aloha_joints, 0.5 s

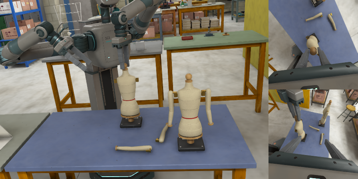R joints 83 96 -57 123 -61 72 -19, 453 -408 430, 43 51 -74, 77 -64 0, 108. L joints 127 -8 -107 89 -51 72 106, 464 -181 368, 0 0 -100, 35 -94 0, 40. Torso joints 677. Base. Camera 1615 -989 759, -75 56 -36, 62 77 -10
[2.209, -0.147, -1.866, 1.560, -0.896, 1.252, 1.853, 0.31, 1.456, 1.671, -0.990, 2.150, -1.058, 1.252, -0.332, 0.84, 0.677, 0.000, 0.000, 0.000]

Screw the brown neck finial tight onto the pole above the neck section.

[2.134, -0.129, -1.779, 1.561, -0.992, 1.332, 1.389, 0.00, 1.456, 1.671, -0.990, 2.150, -1.058, 1.252, -0.331, 0.84, 0.677, 0.000, 0.000, 0.000]
